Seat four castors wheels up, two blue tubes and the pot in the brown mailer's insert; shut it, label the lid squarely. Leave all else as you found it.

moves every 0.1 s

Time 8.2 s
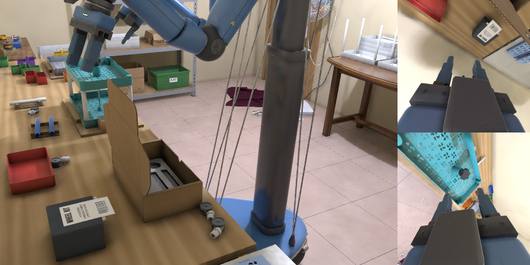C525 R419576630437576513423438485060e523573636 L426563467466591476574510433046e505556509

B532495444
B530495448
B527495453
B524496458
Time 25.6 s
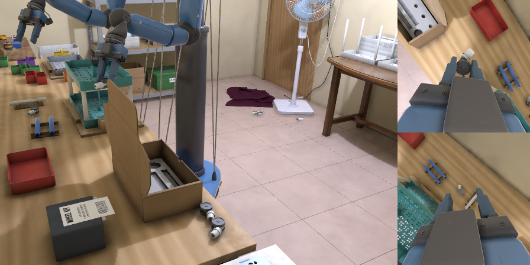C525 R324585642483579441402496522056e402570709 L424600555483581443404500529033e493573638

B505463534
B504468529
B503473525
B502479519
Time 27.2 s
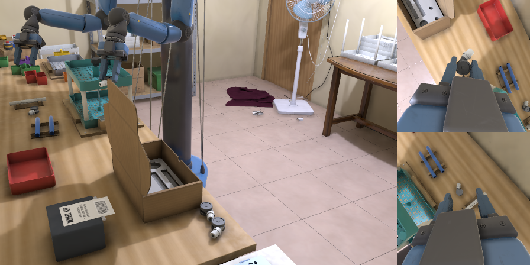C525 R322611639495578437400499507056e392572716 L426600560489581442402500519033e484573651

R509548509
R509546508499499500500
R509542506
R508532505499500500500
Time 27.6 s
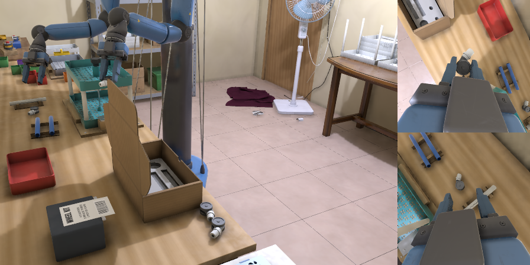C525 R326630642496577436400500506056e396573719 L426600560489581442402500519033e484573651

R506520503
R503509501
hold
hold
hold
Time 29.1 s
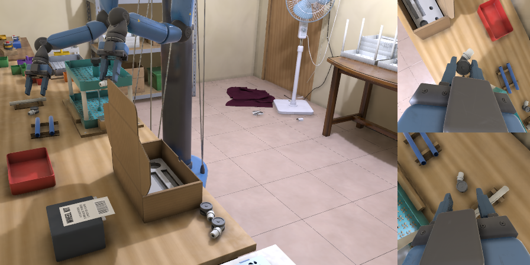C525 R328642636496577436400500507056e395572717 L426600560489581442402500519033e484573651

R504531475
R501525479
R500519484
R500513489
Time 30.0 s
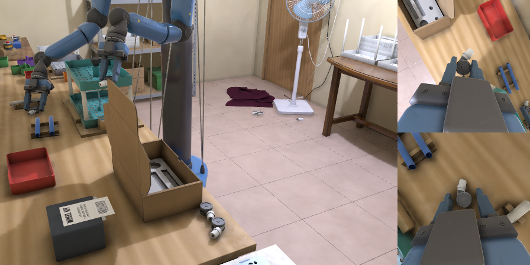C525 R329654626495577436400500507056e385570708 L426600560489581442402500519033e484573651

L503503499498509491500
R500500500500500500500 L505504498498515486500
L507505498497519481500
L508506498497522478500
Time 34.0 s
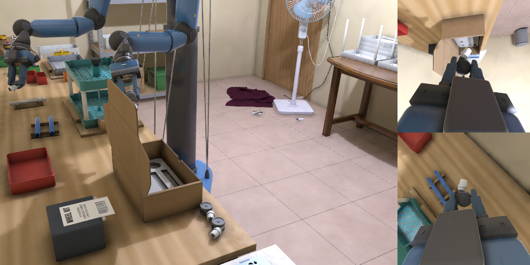C525 R329618596498581441401507513033e388567686 L449609537525565428597484519033e491573636

B526552497
B528556497
B530558496
B530559496
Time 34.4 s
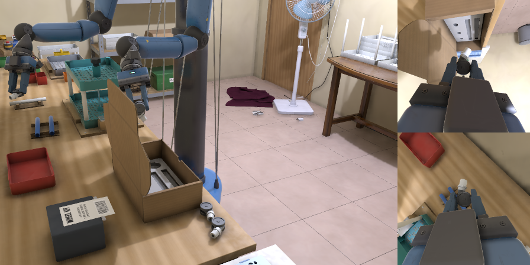C525 R340618573498581441401507514033e400567662 L460609512524565427597484518033e502573611

B530560497
B530559497
B528556497
B526551497
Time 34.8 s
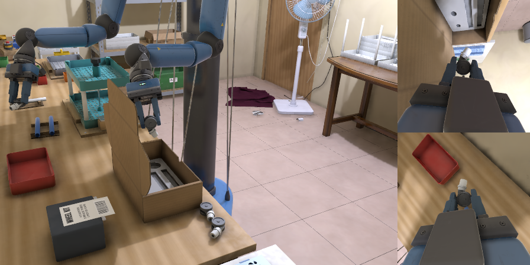C525 R352618547497581441401507515033e412567636 L471609485523565427597484517033e514573584

B523546497
B520540497
B517533498
B513525499
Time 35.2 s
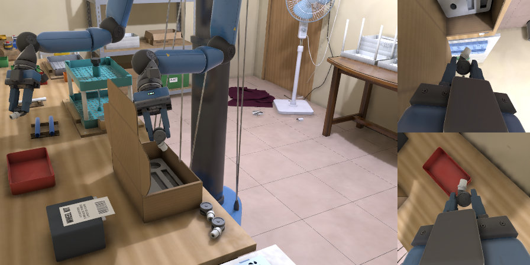C525 R359618532497581441401507515033e421567618 L477609468522565427597484516033e522573566

B508517499
B504508500
hold
hold
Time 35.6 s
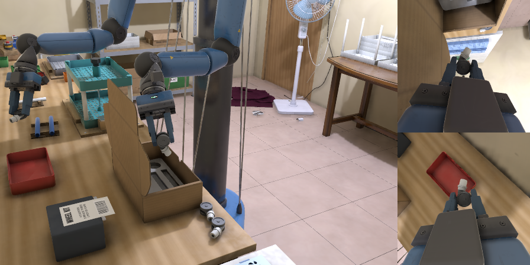C525 R362618525496581441401507515033e423567614 L480609462522565427597484516033e524573561

hold
hold
hold
L497508496499501502500 B500500500
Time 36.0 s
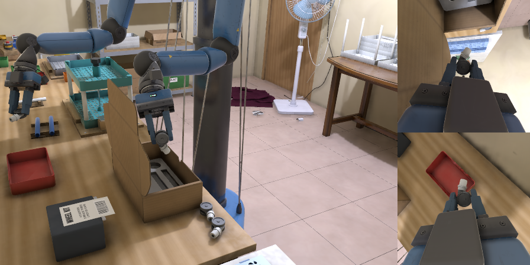C525 R361618526497581441401507515033e423567614 L479609463522565427597484516033e524573561

L490516495498502505500
L482525494497503508500
L477533492497504510500
L480537492499503508500
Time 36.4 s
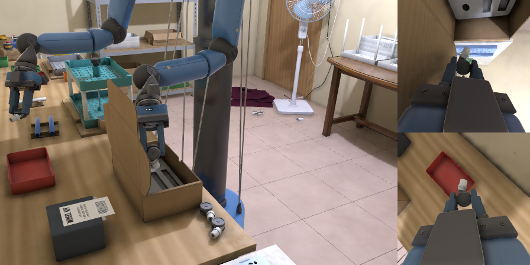C525 R361618526497581441401507515033e423567614 L472619460513564424599495512033e522572559

L485536493500502506500
L492529496500502503500
L497520499
L500511501
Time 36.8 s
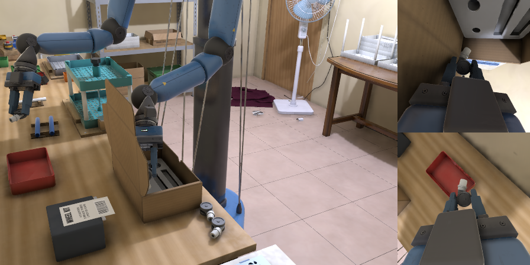C525 R361618526497581441401507515033e423567614 L468632458508564424599500510033e519572556

L500503501
hold
L500499500
L501500500
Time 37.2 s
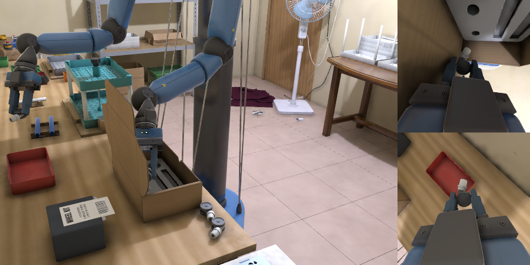C525 R361618526497581441401507515033e423567614 L468633458508564424600500510033e518572556

L505506502
L508511503
L507514504499499500500
L505515503
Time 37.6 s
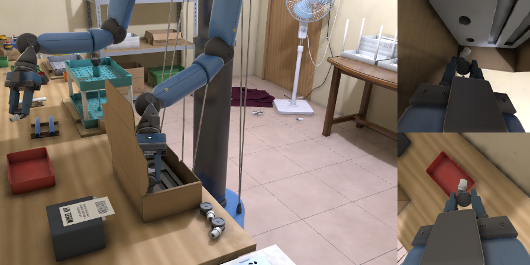C525 R361618526497581441401507515033e423567614 L471638459508563423599500511033e519572556

L502512501
L501509500
L500508500
L501506500
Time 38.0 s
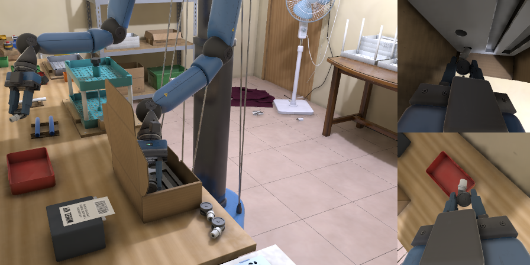C525 R361618526497581441401507515033e423567614 L471643459508563423599500511033e518571555

L502504501
L504505501
L505505500
L505504500
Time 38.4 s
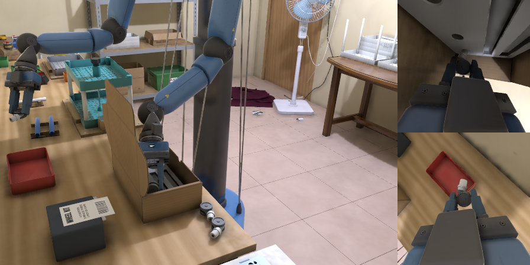C525 R361618526497581441401507515033e423567614 L472644460508563423599500511033e518571555

L506506500
L505507500
L504507500
L504507500
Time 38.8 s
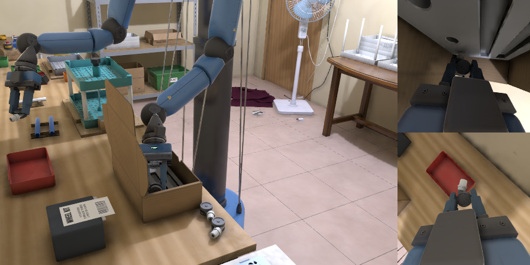C525 R361618526497581441401507515033e423567614 L474646460508563423599501511033e519572556

L504507500
hold
hold
hold
L500500499500500500500
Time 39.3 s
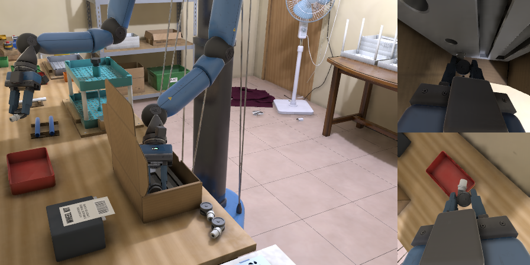C525 R361618526497581441401507515033e423567614 L474646460507563422599501510033e519572556

hold
L500500499
hold
hold
L500500500500500500510
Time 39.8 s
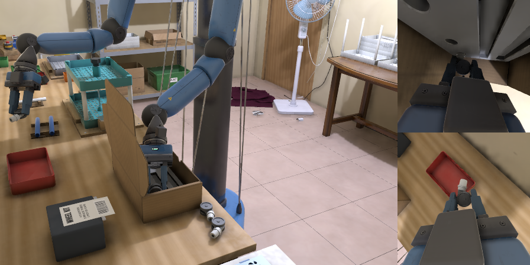C525 R361618526497581441401507515033e423567614 L474646459507563422599502511033e519572556

hold
hold
hold
hold
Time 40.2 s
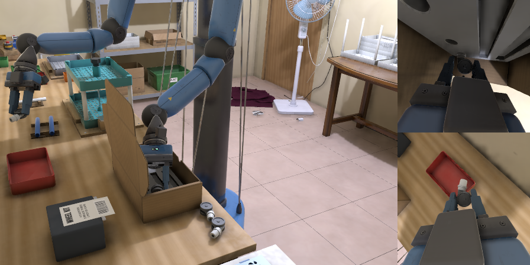C525 R361618526497581441401507515033e423567614 L474646459507563422599502511043e519572556

hold
L501498501
L501493505501500499500
L502486509501499499500
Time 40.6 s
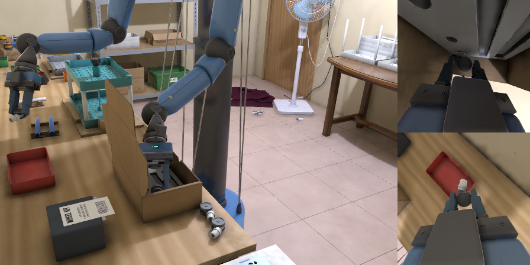C525 R361618526497581441401507515033e423567614 L475644461508563423599501511043e520572557

L501477512501498500500
L503473514501496504500
L509478513503489512500
L516485510505481519500
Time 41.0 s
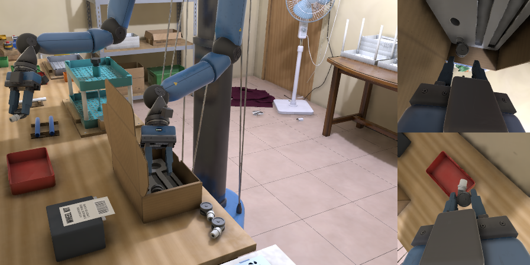C525 R361618526497581441401507515033e423567614 L477634466509567427597512523043e526573563

L517491505505478523500
L517493499504477524500
L515492494502477524500
L514491491500477524500
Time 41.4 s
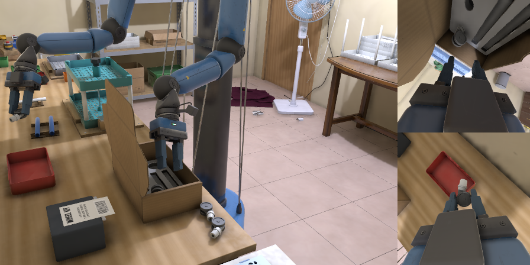C525 R361618526497581441401507515033e423567614 L484631466508574433577539551043e529573566

L514491490499478525500
L513491489499478525500
L513491490500478524500
L513492491501478524500
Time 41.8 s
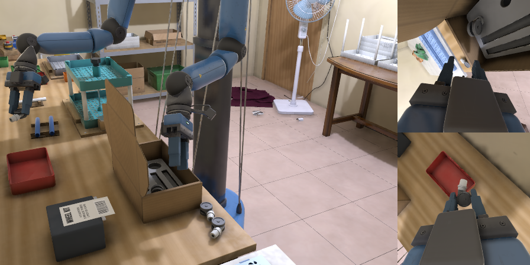C525 R361618526497581441401507515033e423567614 L490627461501576434530562572043e530573567

L514494493502477524500
L515494493502476523500
L518494493503476522500
L521493492503476522500
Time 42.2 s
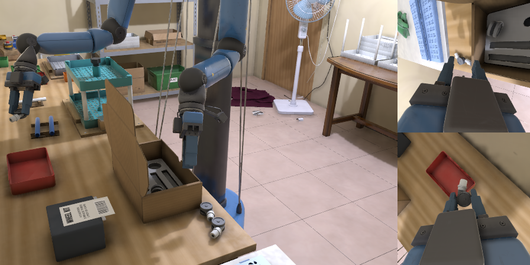C525 R361618526497581441401507515033e423567614 L497624458497578437479561577043e530573568

L523494491503475522500
L524495490502475522500
L524498490502476522500
L524502490502476522500
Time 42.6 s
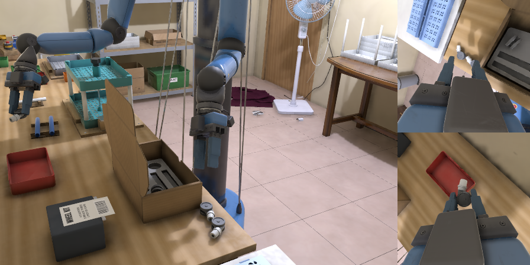C525 R361618526497581441401507515033e423567614 L508623453494579439434543562043e530573567

L521508492502476523500
L517514494502477523500
L513520497502479522500
L509522500502482521500
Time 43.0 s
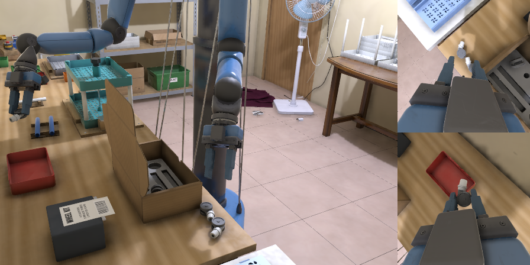C525 R361618526497581441401507515033e423567614 L515630451487578438407513536043e530573566

L506518502502486516500
L504512502501491510500
L501505501501496504500
L500501500
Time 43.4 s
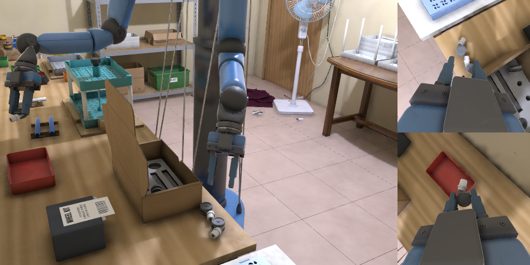C525 R361618526497581441401507515033e423567614 L516634451484577438403500525043e530573566

L500499500500500500500
hold
hold
R506500500500504496500 L503498500501504498513
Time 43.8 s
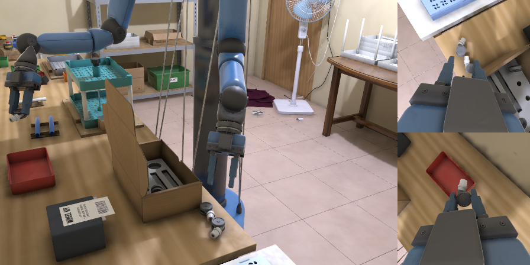C525 R361618526497581441402508516033e423567614 L516634452484577438403500525043e530573566

R513501500499509491500 L505497500502509497500
R521503501499515485500 L506494501503515497500
R527504501499520481500 L506493504504521496500
R531503502500523478500 L501494507505527496500
